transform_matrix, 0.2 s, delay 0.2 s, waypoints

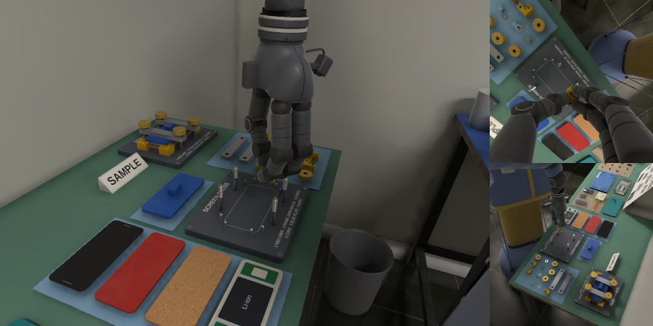R 451 99 920, 0 0 -100, -100 6 0, 3, tips 0 -14 176, 15 12 178, -15 12 178. Camera 114 342 1157, 75 -44 -50, -49 -87 4
matrix: -0.056 -0.998 0.001 0.451 -0.998 0.056 0.001 0.099 -0.002 -0.001 -1.000 0.920; gripper: 0.003; thumb: 0.000 -0.014 0.176; index: 0.015 0.012 0.178; middle: -0.015 0.012 0.178

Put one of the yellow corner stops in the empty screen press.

matrix: -0.089 -0.996 -0.008 0.428 -0.996 0.089 0.001 0.126 -0.001 0.008 -1.000 0.868; gripper: 0.000; thumb: 0.000 -0.001 0.171; index: 0.015 0.003 0.174; middle: -0.015 -0.001 0.173
